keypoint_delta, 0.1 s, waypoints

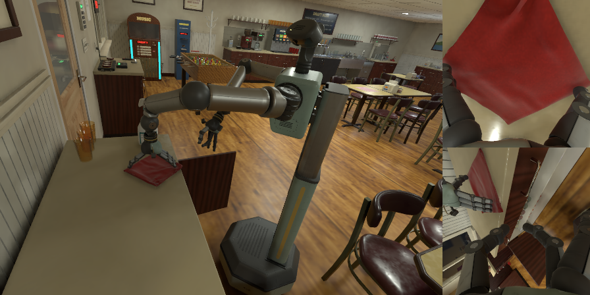R -39 587 1060, -45 71 -55, 47 71 52, 22, tips 0 -21 145, 23 102 129, 0 19 147, -23 103 129. L -260 648 886, 2 100 0, -96 2 -29, 126, tips 0 102 125, 23 -102 129, 0 -102 129, -23 -102 129. Camera 1562, 5 49 87, 99 -11 0

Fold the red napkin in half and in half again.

R500500500499497499503503503t500500500i500500500m500501500r500500500 L502506498t500500501i500500500m500499500r500500500
